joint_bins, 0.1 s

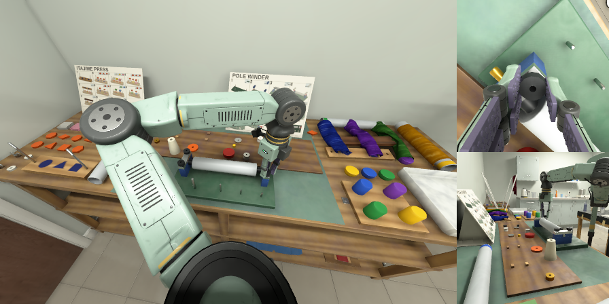R joints -48 110 77 125 67 89 -122, 575 -123 105, 0 0 -100, -68 74 0, 24. Torso joints 619. Base. Head 2 45. Camera 237 3 531, 71 2 -71, 3 -100 0

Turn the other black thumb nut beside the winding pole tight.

130 122 125 128 131 133 164 1 128 128 128 128 128 128
